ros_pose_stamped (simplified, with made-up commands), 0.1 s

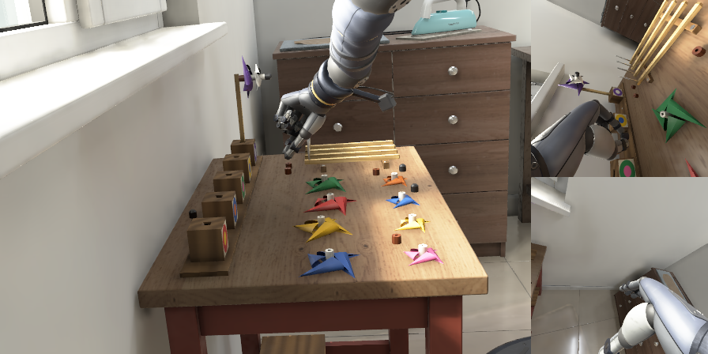R 544 -226 389, 0 0 -100, 100 0 0, 96, tips 15 -12 123, 21 106 124, 4 106 125, -13 107 122, -28 104 102. L 499 321 85, 41 34 -85, -76 64 -11, 2, tips 14 -35 125, 16 -60 126, 7 -44 67, -10 -41 60, -21 -40 54. Base. Camera -263 1243 393, 64 -71 -29, -76 -65 -8
right_pose: {position: {x: 0.5444, y: -0.2261, z: 0.3890}, orientation: {x: -0.707, y: -0.707, z: 0.000, w: 0.000}}
right_gripper: {position: 0.0960}
right_thumb: {thumb_x: 0.0149, thumb_y: -0.0120, thumb_z: 0.1231}
right_index: {index_x: 0.0211, index_y: 0.1056, index_z: 0.1242}
right_middle: {middle_x: 0.0040, middle_y: 0.1063, middle_z: 0.1253}
right_ring: {ring_x: -0.0125, ring_y: 0.1067, ring_z: 0.1216}
right_little: {little_x: -0.0281, little_y: 0.1043, little_z: 0.1022}
left_pose: {position: {x: 0.4990, y: 0.3208, z: 0.0846}, orientation: {x: -0.419, y: 0.865, z: 0.068, w: 0.268}}
left_gripper: {position: 0.0017}
left_thumb: {thumb_x: 0.0143, thumb_y: -0.0351, thumb_z: 0.1251}
left_index: {index_x: 0.0155, index_y: -0.0596, index_z: 0.1263}
left_middle: {middle_x: 0.0065, middle_y: -0.0439, middle_z: 0.0671}
left_ring: {ring_x: -0.0096, ring_y: -0.0413, ring_z: 0.0595}
left_little: {little_x: -0.0211, little_y: -0.0404, little_z: 0.0540}
base: {forward: 0.0000, left: 0.0000, turn_left: 0.000}

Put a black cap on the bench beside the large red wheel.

right_pose: {position: {x: 0.5446, y: -0.2262, z: 0.3889}, orientation: {x: -0.707, y: -0.707, z: 0.000, w: 0.000}}
left_pose: {position: {x: 0.4826, y: 0.3537, z: 0.0634}, orientation: {x: -0.419, y: 0.865, z: 0.068, w: 0.267}}
left_gripper: {position: 0.0000}
left_thumb: {thumb_x: 0.0151, thumb_y: -0.0423, thumb_z: 0.1232}
left_index: {index_x: 0.0168, index_y: -0.0518, index_z: 0.1238}
left_middle: {middle_x: 0.0065, middle_y: -0.0439, middle_z: 0.0681}
left_ring: {ring_x: -0.0099, ring_y: -0.0414, ring_z: 0.0597}
left_little: {little_x: -0.0210, little_y: -0.0399, little_z: 0.0546}
base: {forward: -0.0001, left: 0.0000, turn_left: 0.000}
